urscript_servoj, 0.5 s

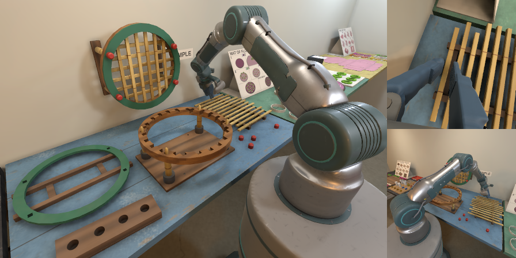R joints 10 60 66 -39 43 -82, 769 -242 54, 20 -47 -86, -98 -18 -13, 18. Torso joints 160. Base. Camera -91 427 516, 71 -45 -54, -53 -85 0
servoj([0.1802, 1.0411, 1.1542, -0.6756, 0.7523, -1.4380])
rq_move(204)
set_torso([0.160])
set_base([0.000, 0.000, 0.0000])

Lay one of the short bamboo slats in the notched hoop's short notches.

servoj([0.1773, 1.0984, 1.1019, -0.6798, 0.7502, -1.4321])
